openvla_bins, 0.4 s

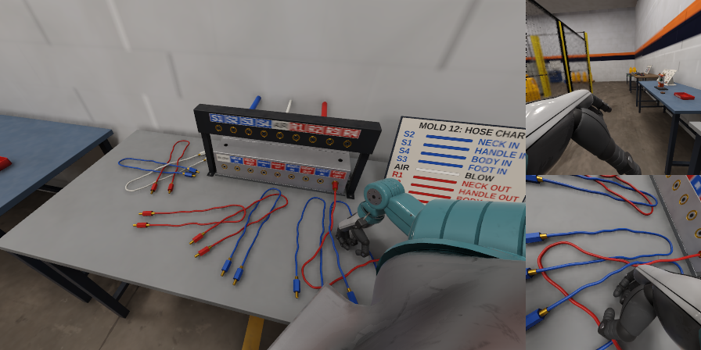R 267 232 652, 16 98 14, -41 -6 91, 14, tips 17 26 106, 17 68 107, 6 43 74. L -588 381 154, -30 9 95, 95 8 29, 72, tips 15 12 123, 16 -106 124, 6 -44 74. Base. Head -42 42. Camera 1450, 0 -74 -67

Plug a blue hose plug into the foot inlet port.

123 134 112 115 73 113 38 128 128 128 128 128 128 128 128 128 128 128 128 128 128 128 191 128 128 128 128 128 128 128 128 128 128 128 128 128 128
